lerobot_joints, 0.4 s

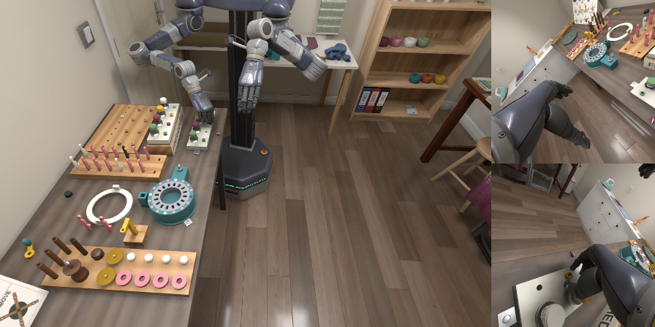R joints 35 69 -92 101 62 -56 12, 459 -5 892, 0 0 -100, 56 83 0, 13, tips 15 27 124, 15 67 125, 7 44 72, -10 41 64, -22 39 59. L joints 41 82 -55 94 56 -97 38, 559 204 1097, 0 0 -100, -100 0 0, 96, tips 15 12 123, 21 -106 124, 4 -106 125, -13 -107 122, -28 -104 102. Torso joints 567. Base. Camera 1361 421 1629, -67 -18 -72, -27 96 1
{"right_j1.pos": 35.1, "right_j2.pos": 69.4, "right_j3.pos": -91.9, "right_j4.pos": 101.0, "right_j5.pos": 61.9, "right_j6.pos": -55.8, "right_j7.pos": 12.2, "right_grip.pos": 14, "right_thumb_x.pos": 15.0, "right_thumb_y.pos": 27.0, "right_thumb_z.pos": 124.3, "right_index_x.pos": 15.4, "right_index_y.pos": 66.8, "right_index_z.pos": 125.3, "right_middle_x.pos": 6.7, "right_middle_y.pos": 43.6, "right_middle_z.pos": 72.1, "right_ring_x.pos": -10.2, "right_ring_y.pos": 41.2, "right_ring_z.pos": 64.4, "right_little_x.pos": -21.8, "right_little_y.pos": 39.3, "right_little_z.pos": 58.6, "left_j1.pos": 40.5, "left_j2.pos": 81.7, "left_j3.pos": -55.4, "left_j4.pos": 93.6, "left_j5.pos": 55.5, "left_j6.pos": -97.2, "left_j7.pos": 38.0, "left_grip.pos": 100, "left_thumb_x.pos": 15.1, "left_thumb_y.pos": 12.0, "left_thumb_z.pos": 123.1, "left_index_x.pos": 21.1, "left_index_y.pos": -105.7, "left_index_z.pos": 124.2, "left_middle_x.pos": 4.0, "left_middle_y.pos": -106.2, "left_middle_z.pos": 125.3, "left_ring_x.pos": -12.5, "left_ring_y.pos": -106.9, "left_ring_z.pos": 121.5, "left_little_x.pos": -28.1, "left_little_y.pos": -104.4, "left_little_z.pos": 102.2, "t1.pos": 566.7, "forward.pos": 0.0, "left.pos": 0.0, "turn_left.pos": 0.0}

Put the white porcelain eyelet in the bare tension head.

{"right_j1.pos": 34.2, "right_j2.pos": 77.2, "right_j3.pos": -85.3, "right_j4.pos": 103.6, "right_j5.pos": 69.4, "right_j6.pos": -61.5, "right_j7.pos": 14.8, "right_grip.pos": 14, "right_thumb_x.pos": 14.7, "right_thumb_y.pos": 26.8, "right_thumb_z.pos": 124.3, "right_index_x.pos": 15.0, "right_index_y.pos": 67.1, "right_index_z.pos": 125.3, "right_middle_x.pos": 6.1, "right_middle_y.pos": 43.8, "right_middle_z.pos": 74.0, "right_ring_x.pos": -10.2, "right_ring_y.pos": 40.3, "right_ring_z.pos": 65.5, "right_little_x.pos": -21.5, "right_little_y.pos": 39.3, "right_little_z.pos": 58.8, "left_j1.pos": 40.5, "left_j2.pos": 81.7, "left_j3.pos": -55.3, "left_j4.pos": 93.6, "left_j5.pos": 55.6, "left_j6.pos": -97.2, "left_j7.pos": 38.0, "left_grip.pos": 100, "left_thumb_x.pos": 15.1, "left_thumb_y.pos": 12.0, "left_thumb_z.pos": 123.1, "left_index_x.pos": 21.1, "left_index_y.pos": -105.7, "left_index_z.pos": 124.2, "left_middle_x.pos": 4.0, "left_middle_y.pos": -106.2, "left_middle_z.pos": 125.3, "left_ring_x.pos": -12.5, "left_ring_y.pos": -106.9, "left_ring_z.pos": 121.5, "left_little_x.pos": -28.1, "left_little_y.pos": -104.4, "left_little_z.pos": 102.2, "t1.pos": 566.3, "forward.pos": -0.1, "left.pos": 0.0, "turn_left.pos": 0.0}
